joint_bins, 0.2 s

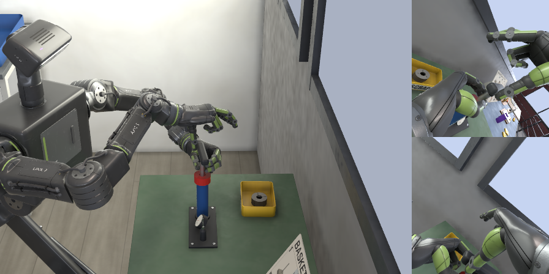R joints 98 5 -79 99 43 -63 64, 480 192 262, 38 32 -87, 66 57 49, 96, tips 13 -21 119, 23 104 125, 6 106 126, -10 40 66, -22 39 59. L joints 17 62 -28 127 24 -12 129, 468 138 180, 25 -97 -1, -97 -25 1, 9, tips 16 -34 123, 27 -57 125, 10 -58 125, -10 -43 56, -22 -42 51. Torso joints 298. Base. Camera 1056 -1135 1128, -35 78 -52, 91 41 0

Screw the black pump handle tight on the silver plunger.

128 128 128 128 128 128 128 255 129 131 129 128 128 128 128 128 128 128 128 128 128 128 128 128 128 128 128 128 128 128 0 128 130 129 128 128 128 128 128 128 128 128 128 128 128 128 128 128 128 128
